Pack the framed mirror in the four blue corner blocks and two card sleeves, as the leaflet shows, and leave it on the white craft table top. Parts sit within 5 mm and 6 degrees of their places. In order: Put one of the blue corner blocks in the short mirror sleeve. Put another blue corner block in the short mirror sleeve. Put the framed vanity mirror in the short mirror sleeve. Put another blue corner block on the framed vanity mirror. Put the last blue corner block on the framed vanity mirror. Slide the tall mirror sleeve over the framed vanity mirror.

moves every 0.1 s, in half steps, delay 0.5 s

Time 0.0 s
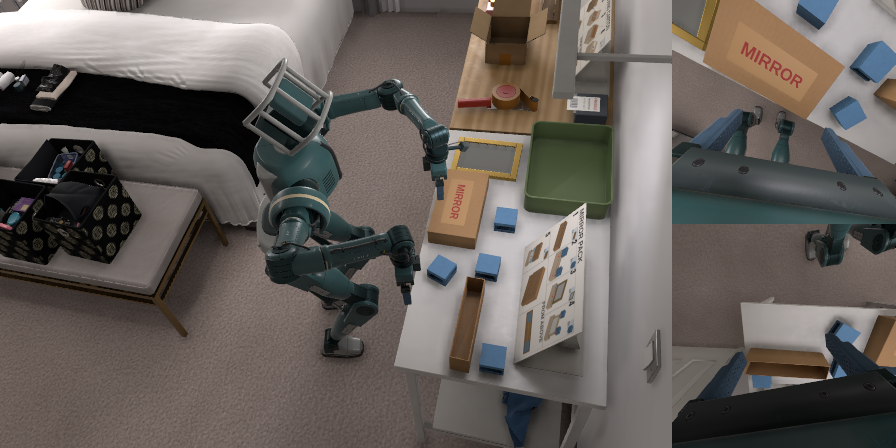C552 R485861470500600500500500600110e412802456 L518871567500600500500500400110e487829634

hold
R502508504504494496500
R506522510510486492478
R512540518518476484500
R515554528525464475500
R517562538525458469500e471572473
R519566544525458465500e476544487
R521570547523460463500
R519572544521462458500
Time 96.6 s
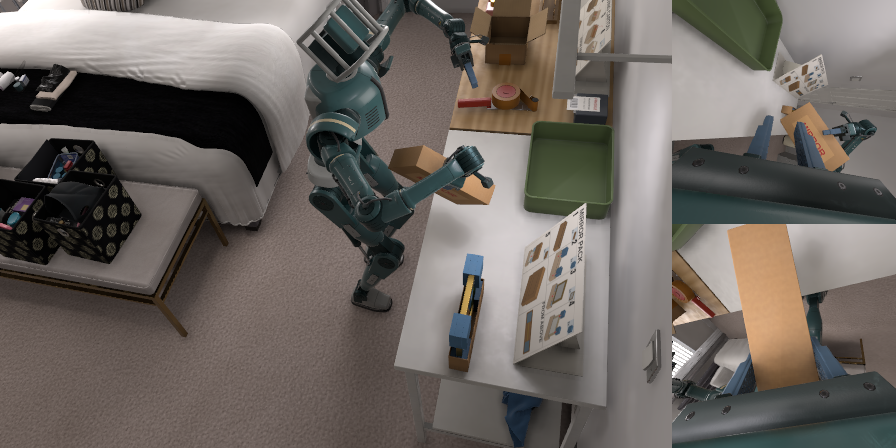C552 R522840544483587546449533420066e462820505 L561837649521547414499413452030e508820757

R486468394462552505500e480448512 L502500502500498500500
R499470392460550503500e496456514
R509472390458550501500e514468512
R525482389458548499500e530474515
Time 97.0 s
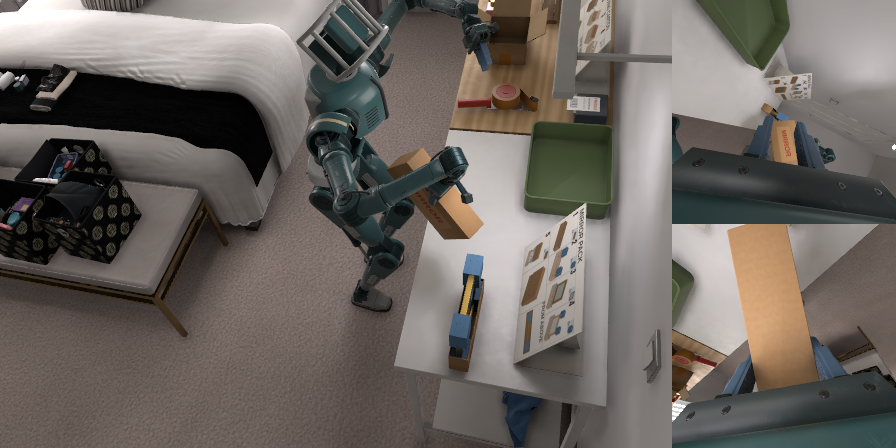C552 R515834525487595529423509437066e453810504 L568829653520545413523411460030e509818756

R537490387456546497500
R551504393452542493500
R562518401450540491500
R556532427460528491500
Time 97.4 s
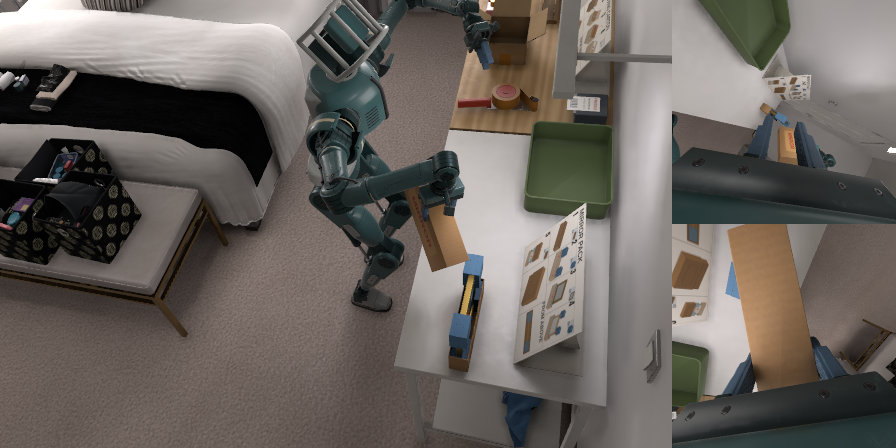C552 R511826498490599504403491478066e449797507 L569828653520545413524412460030e509818756

R541540457474516493500
R525532479484508496500
R514518492
R508508500498500498500
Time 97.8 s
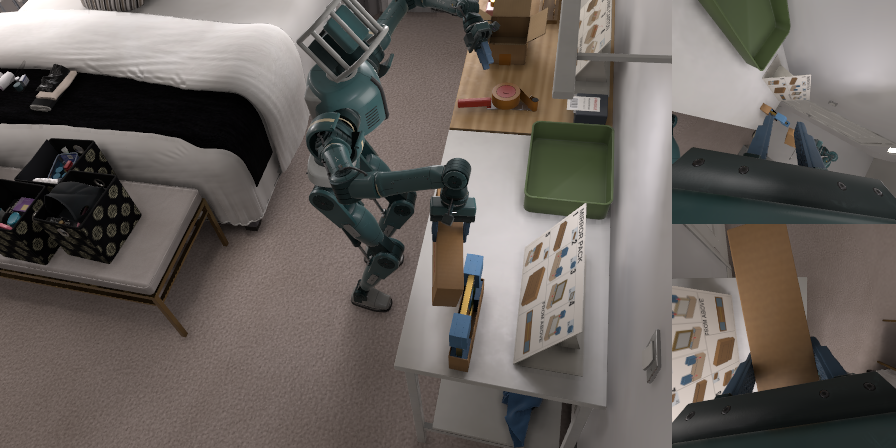C552 R518825476489597479401492513066e456794510 L569828653520545413524412460030e509818756

hold
hold
hold
hold
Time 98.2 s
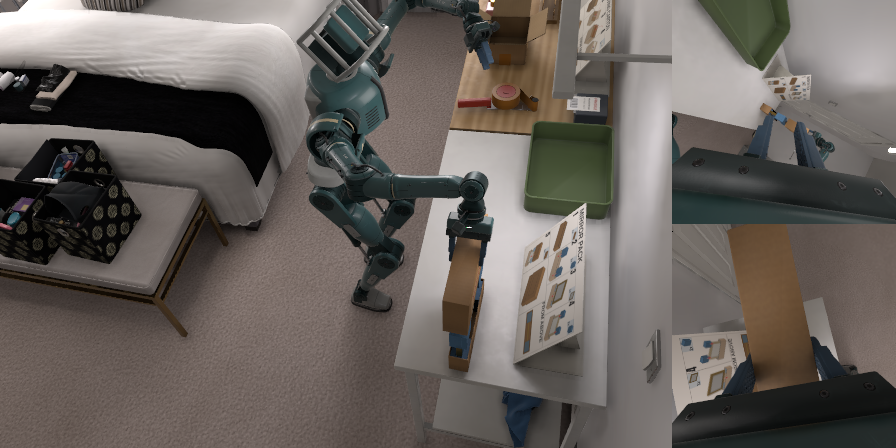C552 R526832464488591460405501530066e464796511 L569828653520545413524412460030e509818756

R498514500
R496528498504500498500
R496534496
R498536498502500498500
R500548502 L500500500
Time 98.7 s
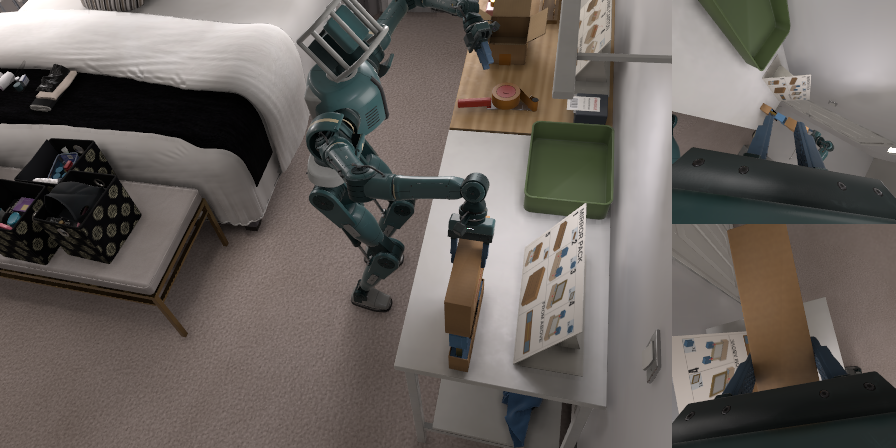C552 R527833464489591460405502530066e464796511 L569828653520545413524412460030e509818756

R502560502498500500500
R502570502
R502572504498498502500
R500570504
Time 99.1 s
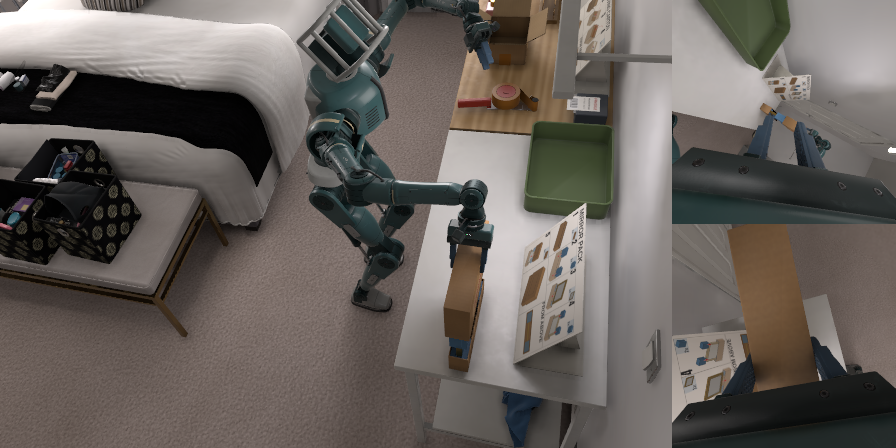C552 R526839464490592461405502530066e463798510 L569828653520545413524412460030e509818756

R500566502498500500500
R500554502
R500538500e498520496
R500522500e500518496
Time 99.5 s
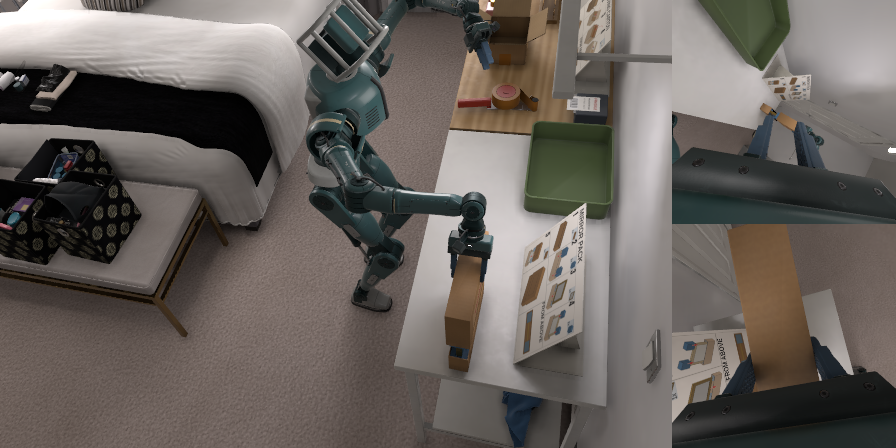C552 R527853464490591460405502530066e461803508 L569828653520545413524412460030e509818756

R500510500
hold
hold
hold
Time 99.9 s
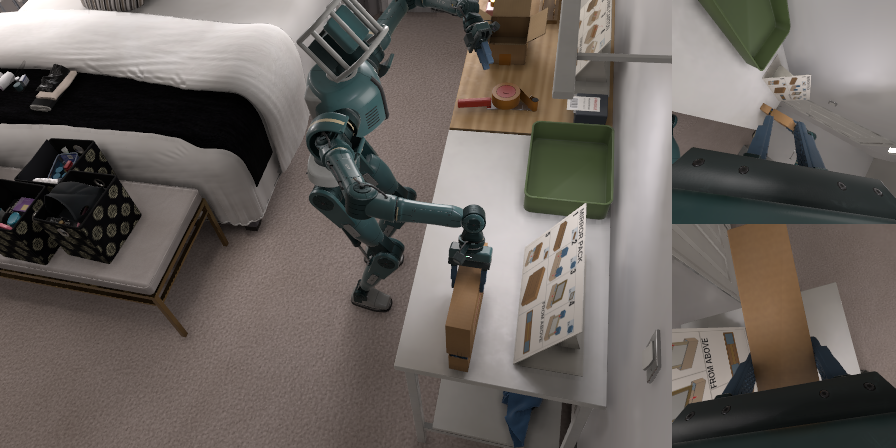C552 R527866465489591459405502530066e461808506 L569828653520545413524412460030e509818756

R502506502
R502512502
R502514500
R500512498
R498510496
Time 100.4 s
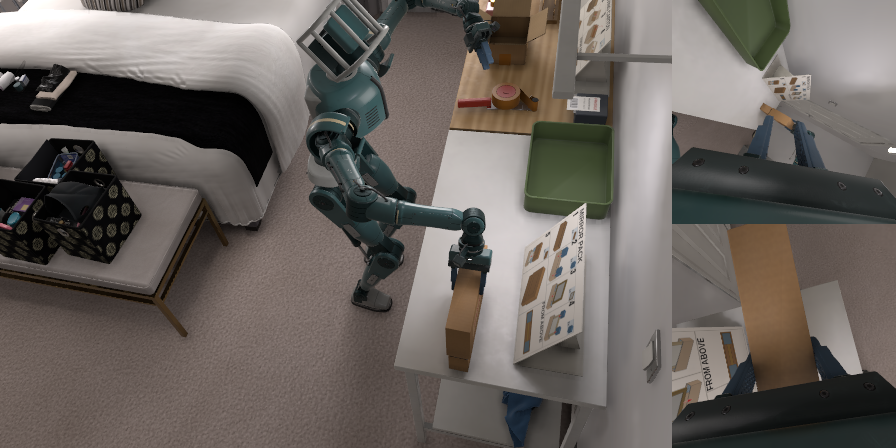C552 R527868465489591459405502530066e461810506 L569828653520545413524412460030e509818756

R496510494502502498500
R498514494
R500518496504500498500
R500522500
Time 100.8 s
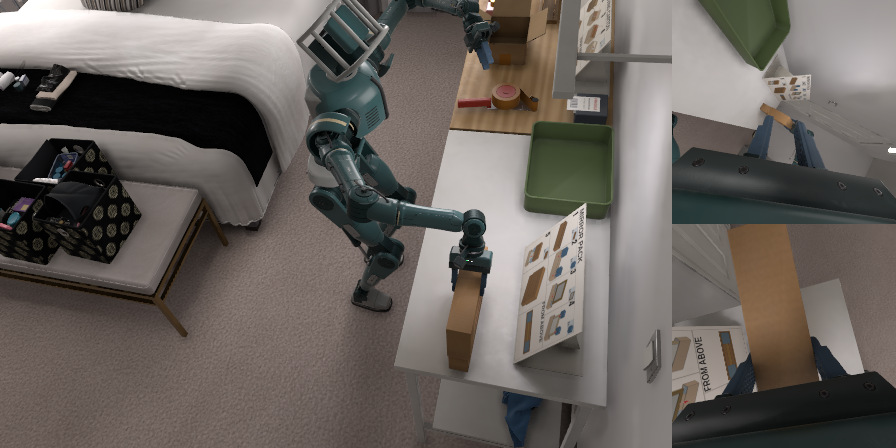C552 R527871465489591459405502530066e462811506 L569828653520545413524412460030e509818756

R500522502
R500514502
R500506502
hold
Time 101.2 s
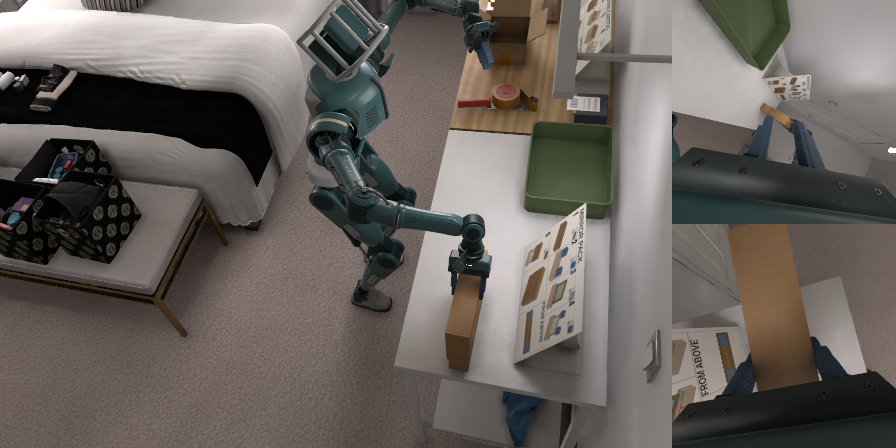C552 R527874463490591460405503531066e462812506 L569828653520545413524412460030e509818756

hold
hold
R500500500500500500527
hold
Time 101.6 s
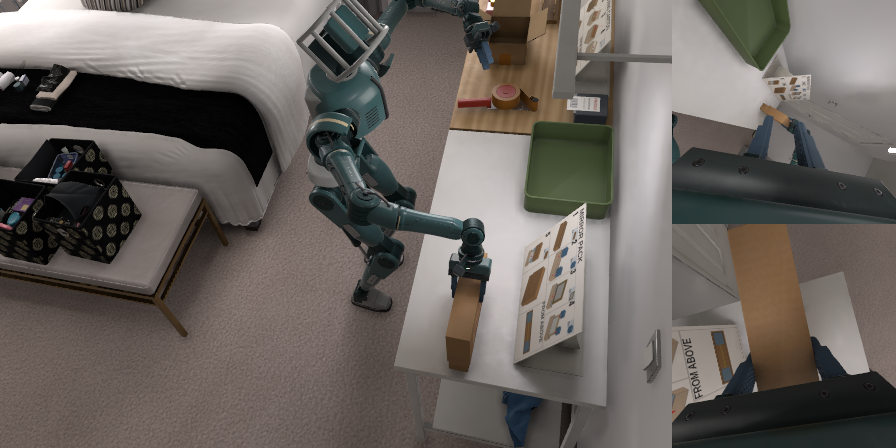C552 R527877464490592461405503530066e462814506 L569828653520545413524412460030e509818756

hold
hold
hold
hold
hold
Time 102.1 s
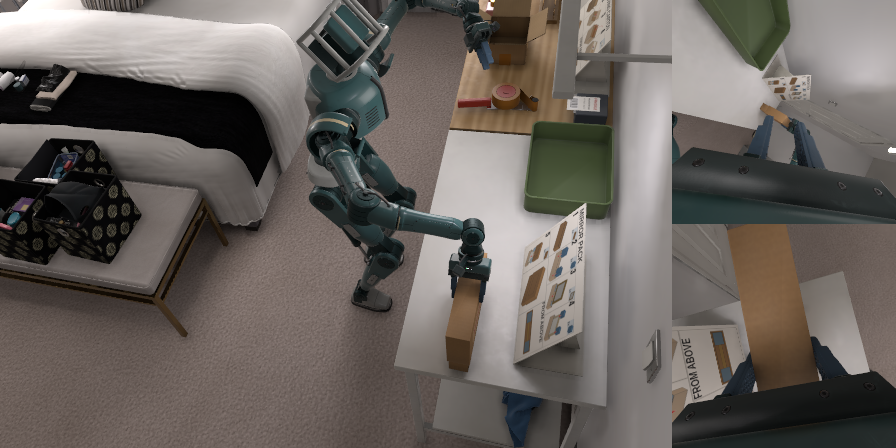C552 R527878464490592461405503530071e462814506 L569828653520545413524412460030e509818756

hold
R504474510
R507446522
R509426532
R511420536
R511426532
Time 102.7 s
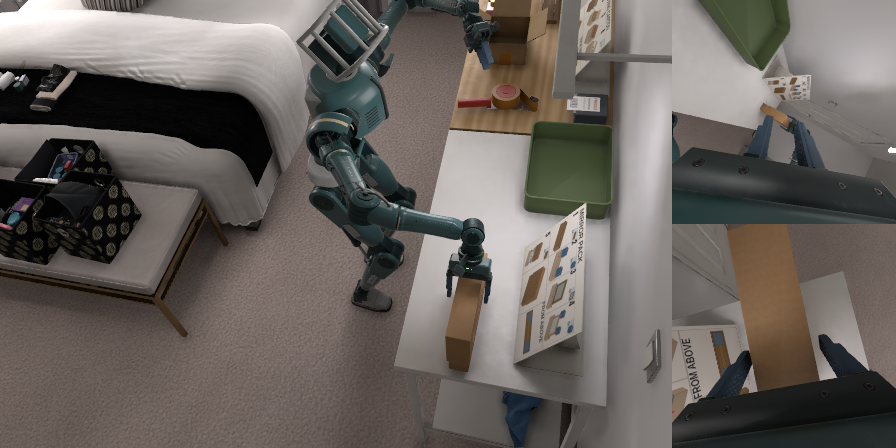C552 R527878464490592461405503531093e462814506 L569828653520545413524412460030e509818756

R507442526
R504466514
hold
hold
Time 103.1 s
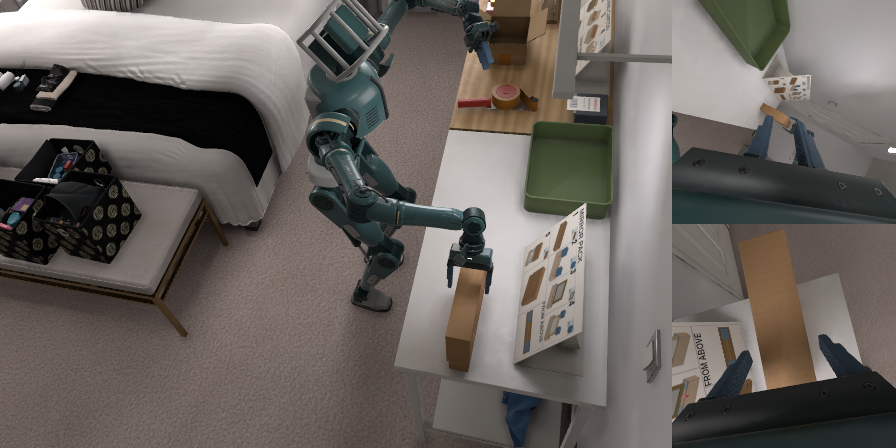C552 R528868468491592461405503530093e461811506 L569828653520545413524412460030e509818756

R500502500
hold
hold
hold
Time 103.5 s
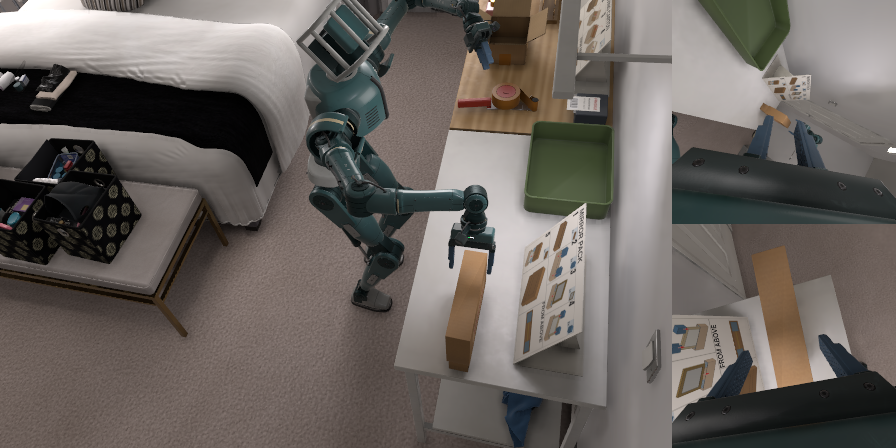C552 R530855474491592461405503530093e462806507 L569828653520545413524412460030e509818756

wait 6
R500500500498500500500
hold
hold
hold
hold
hold
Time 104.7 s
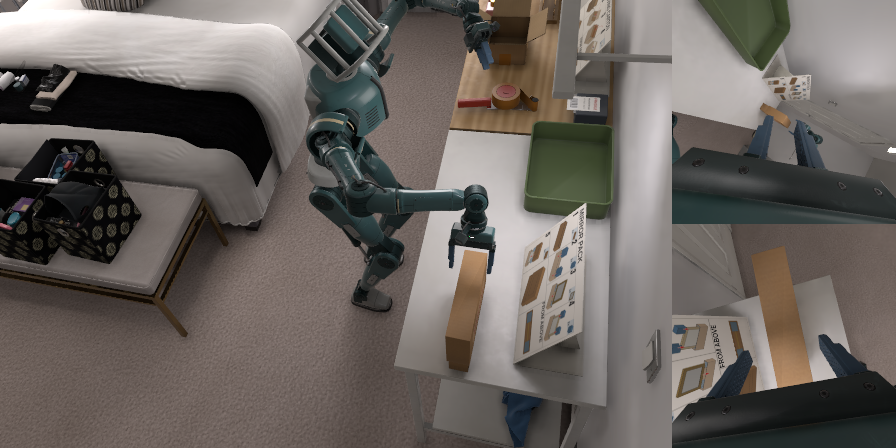C552 R530855474490592461405503530093e462806507 L569828653520545413524412460030e509818756

hold
hold
hold
hold
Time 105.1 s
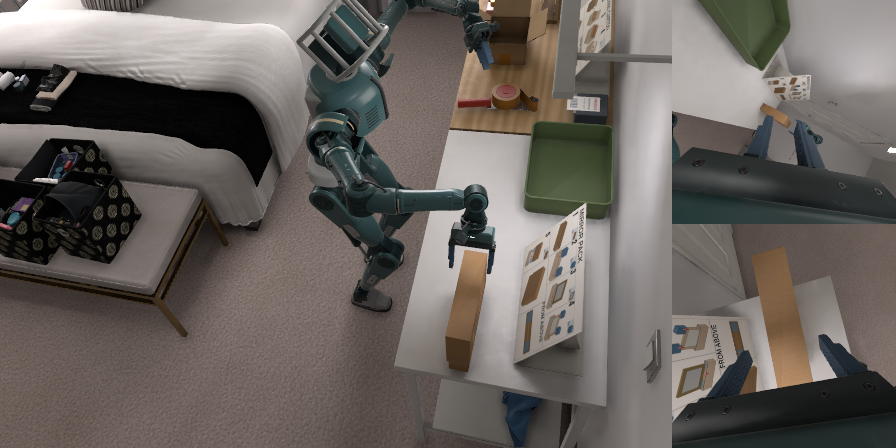C552 R530855474490591461405503530093e462806507 L569828653520545413524412460030e509818756

done
